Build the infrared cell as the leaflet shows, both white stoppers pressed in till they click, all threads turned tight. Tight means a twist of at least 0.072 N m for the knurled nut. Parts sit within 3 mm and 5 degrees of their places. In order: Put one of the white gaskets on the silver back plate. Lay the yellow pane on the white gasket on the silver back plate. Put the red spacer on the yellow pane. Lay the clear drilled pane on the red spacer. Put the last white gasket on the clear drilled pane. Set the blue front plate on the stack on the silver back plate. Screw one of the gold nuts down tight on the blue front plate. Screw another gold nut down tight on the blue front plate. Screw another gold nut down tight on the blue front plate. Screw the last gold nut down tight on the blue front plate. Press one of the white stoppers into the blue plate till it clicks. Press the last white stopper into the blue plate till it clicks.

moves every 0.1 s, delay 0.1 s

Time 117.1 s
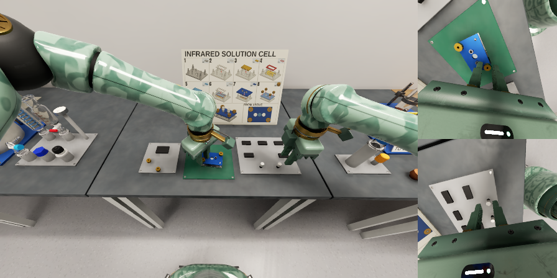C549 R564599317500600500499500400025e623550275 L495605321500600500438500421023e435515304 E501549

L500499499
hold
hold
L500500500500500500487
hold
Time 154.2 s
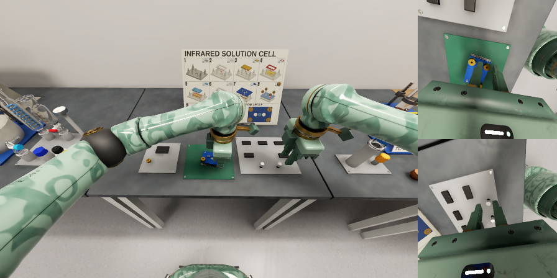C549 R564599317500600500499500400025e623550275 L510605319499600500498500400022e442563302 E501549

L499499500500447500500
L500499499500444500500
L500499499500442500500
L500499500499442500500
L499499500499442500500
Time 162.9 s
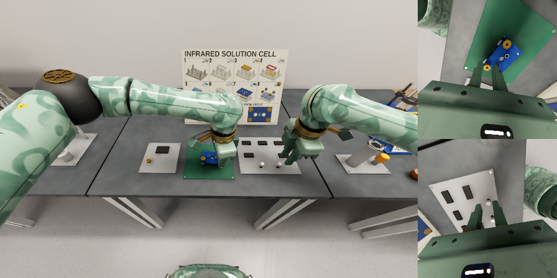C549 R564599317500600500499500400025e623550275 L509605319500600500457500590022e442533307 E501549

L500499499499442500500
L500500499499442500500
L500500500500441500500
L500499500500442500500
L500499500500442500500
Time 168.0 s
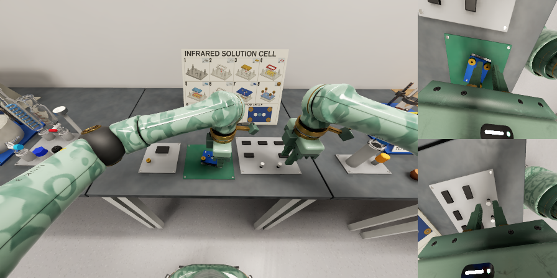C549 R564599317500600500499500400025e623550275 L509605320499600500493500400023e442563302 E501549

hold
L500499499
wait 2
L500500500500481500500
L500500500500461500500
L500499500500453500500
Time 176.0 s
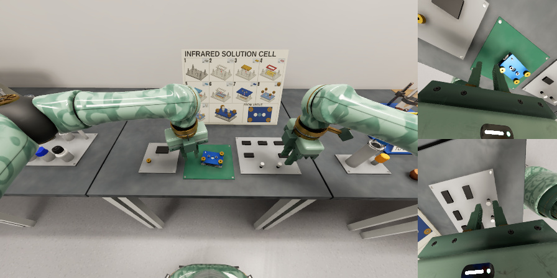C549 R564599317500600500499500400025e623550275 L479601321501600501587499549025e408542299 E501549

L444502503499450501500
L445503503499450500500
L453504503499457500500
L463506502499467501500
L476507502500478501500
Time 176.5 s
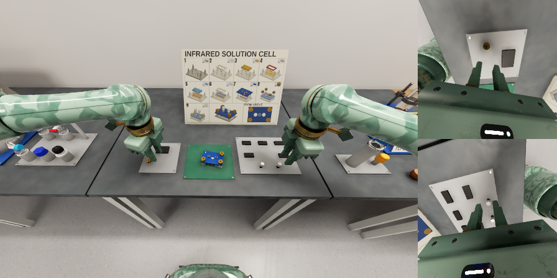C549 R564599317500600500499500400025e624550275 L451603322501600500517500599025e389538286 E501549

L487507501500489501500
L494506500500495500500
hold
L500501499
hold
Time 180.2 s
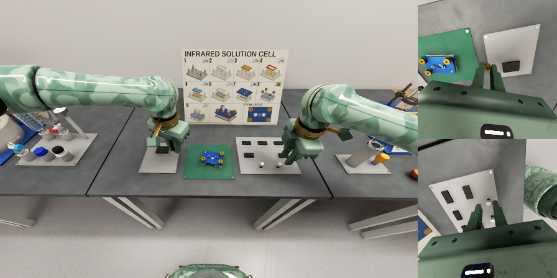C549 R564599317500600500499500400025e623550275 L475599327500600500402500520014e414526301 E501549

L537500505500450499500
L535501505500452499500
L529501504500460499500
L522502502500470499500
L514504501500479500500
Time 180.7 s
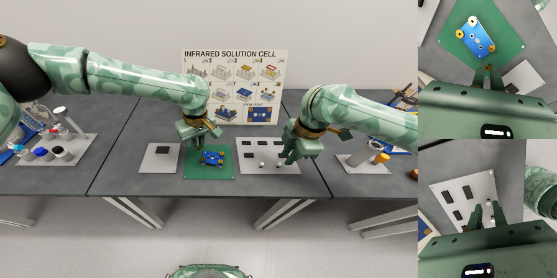C549 R564599317500600500499500400025e623550275 L493600330500600500420500440014e432520305 E501549

L508505501500488500500
L504504500500495499500
hold
hold
hold
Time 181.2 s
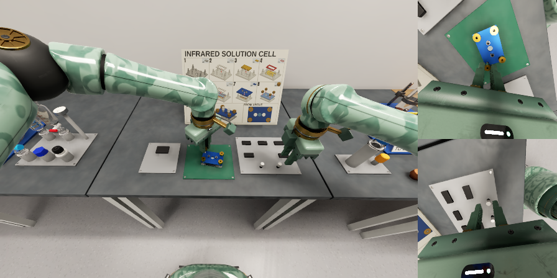C549 R564599317500600500499500400025e623550275 L496602331500600500431500427014e435521305 E501549

L500500500
hold
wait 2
L500500499
L501502498
L501503498
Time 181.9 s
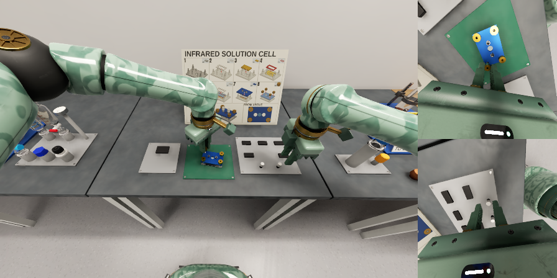C549 R564599317500600500499500400025e623550275 L496603330500600500431500427014e435521305 E501549

L500504499
L500504499
L500503499
L500503499
L500503500
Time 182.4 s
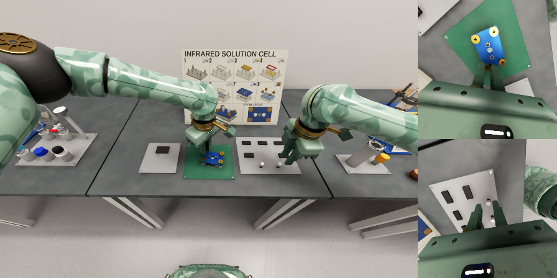C549 R564599317500600500499500400025e623550275 L496605330500600500431500427014e435522306 E501549

hold
L500499499
hold
hold
hold
hold
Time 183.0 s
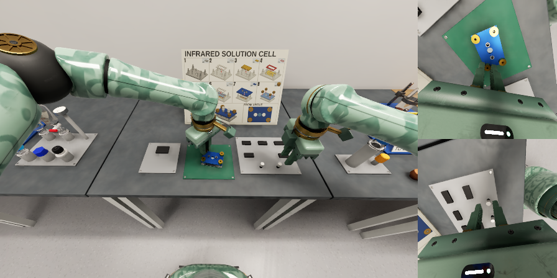C549 R564599317500600500499500400025e623550275 L497605330500600500431500427014e435522306 E501549

hold
L500501500500520500500
L500502499501541500500
L500502499501550500500
L500502499500555501500
L500502499500556501500
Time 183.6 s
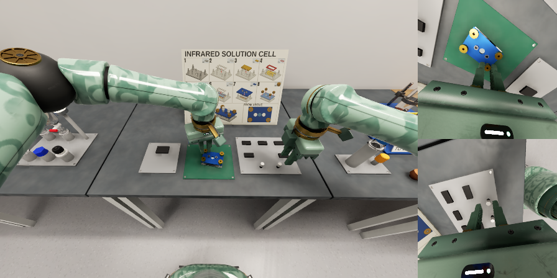C549 R564599317500600500499500400025e623550275 L497605330500600500400500491014e433529306 E501549

L500502499500556500500
L500502499500556500500
L500502499500556500500
L499502499501556500500
L499501499501557500500
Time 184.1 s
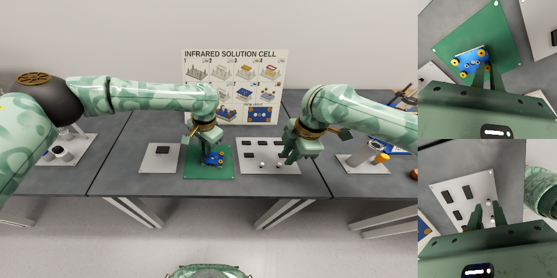C549 R564599317500600500499500400025e623550275 L496605330500600500443500582014e430538306 E501549

L499501499500557500500
L500501499500557500500
L500501499501557500500
L500501499501556500500
L500501500501557500500
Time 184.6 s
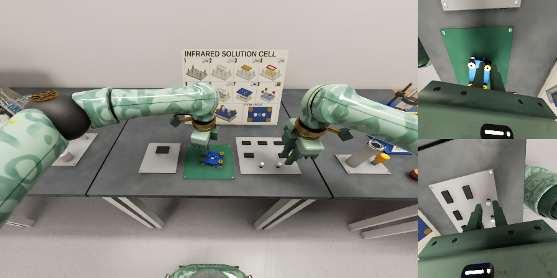C549 R564599317500600500499500400025e623550275 L496605330500600500546500589014e430546306 E501549

L500501500501556500500
L500501500501556500500
L500501500501557500500
L500501500501556500500
L500501500501556500500
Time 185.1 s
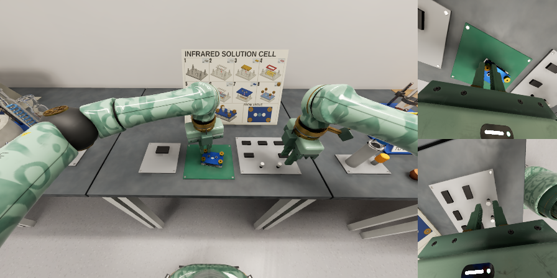C549 R564599317500600500499500400025e623550275 L496605331500600500600500502013e430553305 E501549

L500501500501557500500
L500501500501556499500
L500501500501556499500
L500501500501556500500
L501501499500550500500e505515496
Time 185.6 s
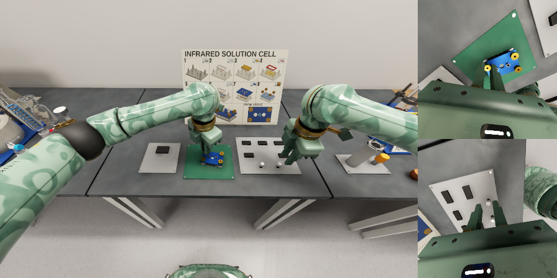C549 R564599317500600500499500400025e623550275 L496605331500600500549500413013e431560303 E501549

L501501499500541500500
L501500499500528500500
L501499499500516499510
L500499499500507499509
hold
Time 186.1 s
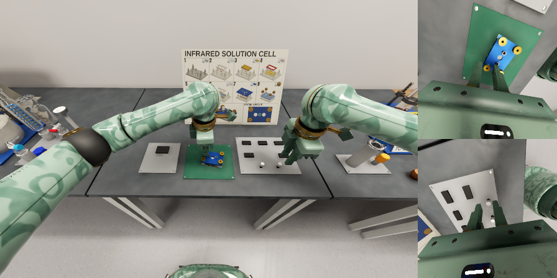C549 R564599317500600500499500400025e623550275 L497605330500600500505500400023e433564302 E501549

L500499500
hold
hold
hold
L499499500500479500500
L500499500500458501500
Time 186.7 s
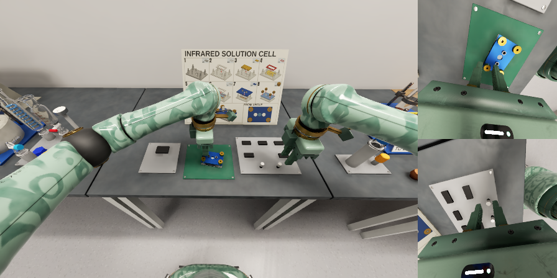C549 R564599317500600500499500400025e623550275 L497605331500600500519500402022e432562302 E501549

L500499499500448501500
L500499499500443500500
L499499500499442500500
L499499500499442500500
L500499500499441500500e498489502
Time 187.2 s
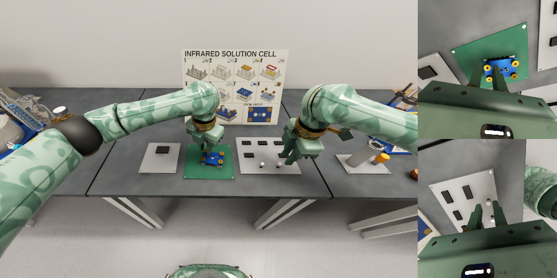C549 R564599317500600500499500400025e623550275 L496605331500600500595500468022e431554304 E501549

L500499499500442500500
L500499499500442500500
L500500499499442500500
L500499500499441500500
L500499500500442500500
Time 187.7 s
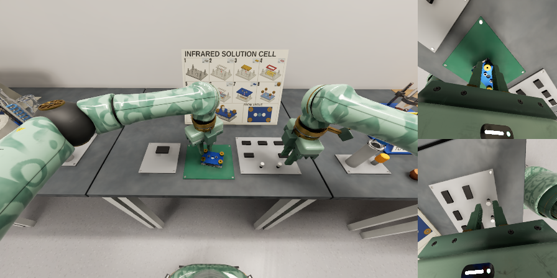C549 R564599317500600500499500400025e623550275 L497605331500600500570500572022e430547305 E501549

L500499499500442500500
L500499499499442500500
L500499499499442499500
L500499500499441499500
L500499500499442500500
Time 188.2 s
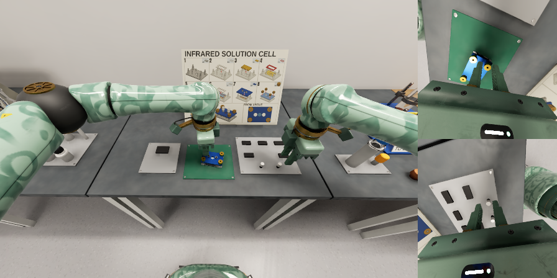C549 R564599317500600500499500400025e623550275 L497605330500600500466500594022e430538306 E501549

L500500500499442500500
L500500499500442500500
L500499499500441500500
L500499500499442500500
L500499500499442499500
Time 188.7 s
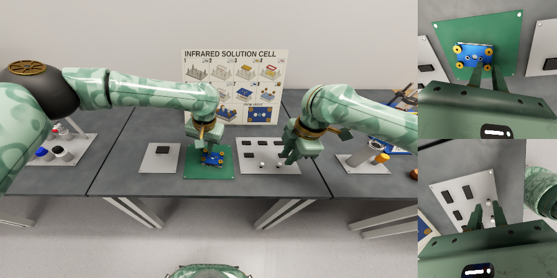C549 R564599317500600500499500400025e623550275 L497605330500600500401500511022e433530306 E501549

L499499500500442499500
L499499499500443500500
L500499499499450500500
L500500499499458500500
L500500500500471500500
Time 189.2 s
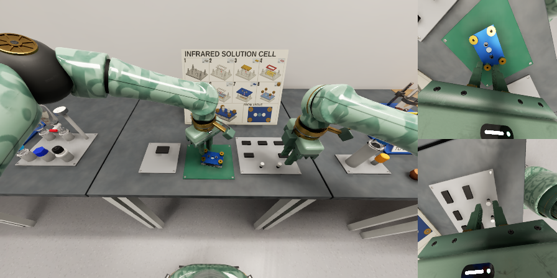C549 R564599317500600500499500400025e623550275 L496605330500600500437500422022e436521305 E501549

L500499500500484500500
L500499500500493500500
hold
hold
L499499499
L499499499500501500487
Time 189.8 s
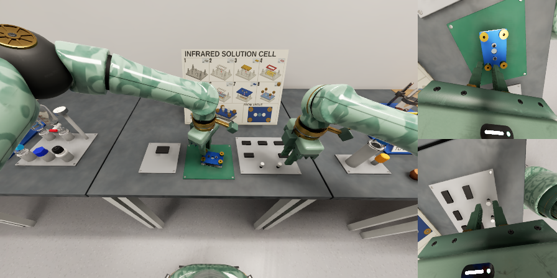C549 R564599317500600500499500400025e623550275 L497605331500600500450500414022e437520305 E501549

hold
L500500499
hold
L500500499501503500500
L500501499501521500500
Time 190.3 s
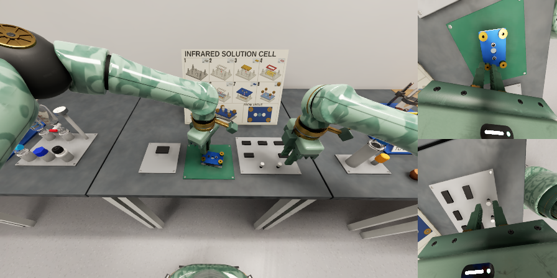C549 R564599317500600500499500400025e623550275 L496605330500600500447500415014e437520305 E501549

L500502499500540500500
L500503499500551500500
L500503499500556500500
L500503499500558500500
L500502498500559500500
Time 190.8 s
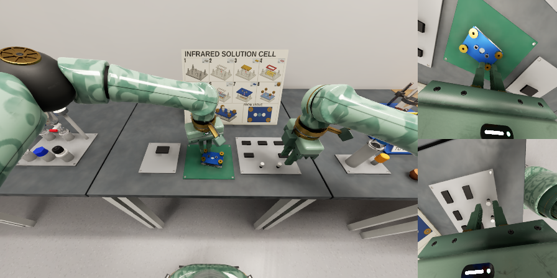C549 R564599317500600500499500400025e623550275 L496605331500600501400500493014e433529306 E501549

L500502498500559501500
L500502498500559501500
L500502499500559500500
L500502499500559500500
L500502499500558500500
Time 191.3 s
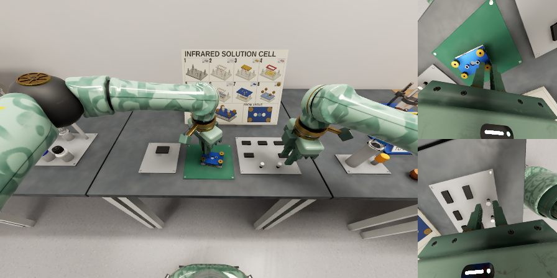C549 R564599317500600500499500400025e623550275 L497605330500600500450500587014e431538306 E501549

L500502499501558500500
L499502499501559500500
L499502499501560500500
L500502500500559500500
L500502500500559500500
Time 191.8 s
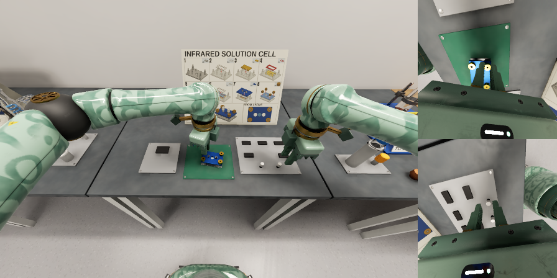C549 R564599317500600500499500400025e623550275 L496605330500600500556500583014e430546306 E501549

L500502500501559500500
L500502500502559500500
L500502500501559500500
L500502500501558500500
L500502500501559499500
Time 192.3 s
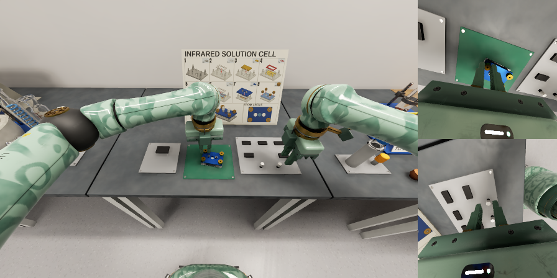C549 R564599317500600500499500400025e623550275 L496605330500600500599501486014e430554304 E501549

L500502500500559499500
L501501500500559500500
L501501500501557500500
L501501500501551499500
L501501499501543499500
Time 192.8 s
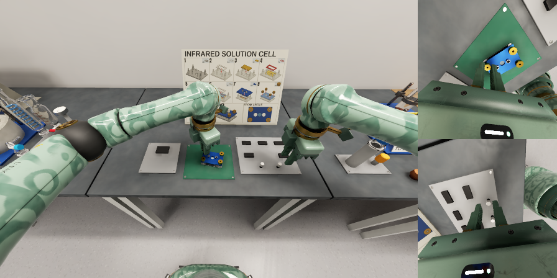C549 R564599317500600500499500400025e623550275 L496605331500600500535500406014e432561303 E501549

L501500499500529500500
L501499499500517500510
L501499499500508499509
hold
hold
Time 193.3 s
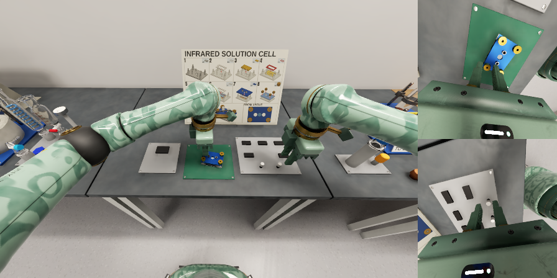C549 R564599317500600500499500400025e623550275 L497605331500600500505500400023e432563302 E501549

hold
hold
L500499500500479500500
L500499500499457501500
L500499499499448500500e498489503
L500499499500444500500
